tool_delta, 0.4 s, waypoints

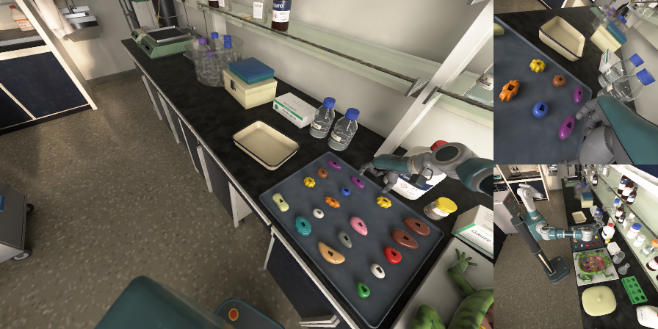R 436 535 381, 1 100 1, -54 0 84, 49, tips 15 3 125, 15 90 125, 6 44 74, -10 40 66, -22 39 59. Base. Head 27 49. Camera 602, 0 76 65, 100 0 0

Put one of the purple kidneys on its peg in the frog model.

R495538518500501509501t500500500i500500500m500500500r500500500l500500499 B500500500
